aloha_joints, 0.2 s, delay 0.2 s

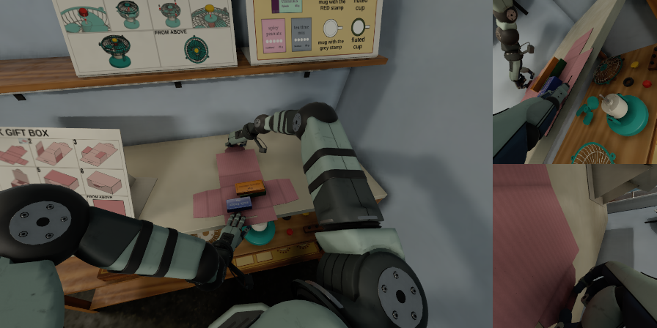R joints 114 29 -3 61 -33 -20 -83, 668 -359 812, 44 -21 -87, 46 89 2, 15, tips 14 19 91, 14 58 92, 5 37 63, -9 34 55. L joints 120 -20 54 121 33 42 -6, 323 -140 756, 10 -11 -99, -66 73 -15, 25, tips 47 -87 62, 22 -120 81, 4 -130 84, -15 -121 82. Torso joints 611. Base. Head -34 46. Camera 119 -46 1346, 58 -39 -72, -56 -83 0
[2.088, -0.348, 0.940, 2.120, 0.576, 0.740, -0.101, 0.31, 0.047, -0.087, 0.062, 0.022, -0.120, 0.081, 0.004, -0.130, 0.084, -0.015, -0.121, 0.082, 1.992, 0.510, -0.050, 1.068, -0.572, -0.349, -1.443, 0.19, 0.014, 0.019, 0.091, 0.014, 0.058, 0.092, 0.005, 0.037, 0.063, -0.009, 0.034, 0.055, 0.611, 0.000, 0.000, 0.000, -0.592, 0.799]

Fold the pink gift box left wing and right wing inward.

[2.073, -0.349, 0.933, 2.090, 0.563, 0.637, -0.131, 0.13, 0.047, -0.087, 0.063, 0.022, -0.117, 0.084, 0.007, -0.099, 0.106, -0.014, -0.117, 0.087, 1.988, 0.511, -0.047, 1.058, -0.573, -0.355, -1.441, 0.19, 0.014, 0.019, 0.091, 0.014, 0.059, 0.092, 0.006, 0.036, 0.063, -0.009, 0.034, 0.055, 0.610, 0.000, 0.000, 0.000, -0.591, 0.799]
